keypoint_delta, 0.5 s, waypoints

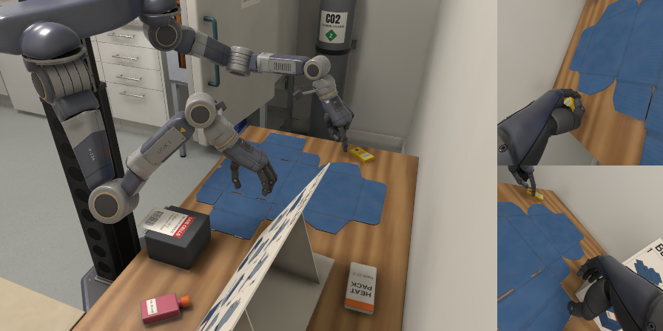R 3 587 793, -1 100 0, 100 1 -9, 52, tips 15 13 124, 21 80 125, 4 80 125, -12 81 122, -27 83 109. L 281 652 1143, 9 97 23, -56 -14 81, 0, tips 33 -78 95, 29 -110 121, 5 -41 64, -10 -38 59, -22 -38 54. Base. Camera 1507, 0 56 83, 100 1 0

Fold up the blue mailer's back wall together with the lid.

R607524553493499497502500505t500500500i500500500m500500500r500500500 L499520501501499499501499499t500499500i500500500m500500500r500500500l500500500 B500500500
